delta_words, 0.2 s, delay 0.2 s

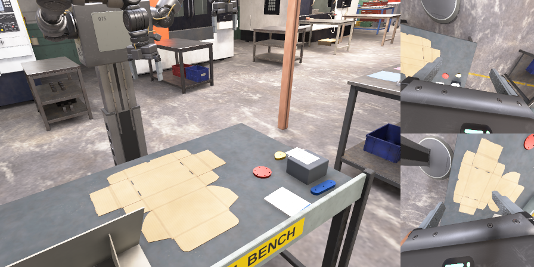R -222 264 1037, 5 100 3, 89 -3 -45, 110. L 115 143 1420, 0 100 0, 84 0 54, 110. Base. Camera 680, -2 45 89, 100 5 0

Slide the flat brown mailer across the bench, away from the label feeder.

R left 21 down 35 near 23 tipaway 3 cw 35 L right 0 B500500500
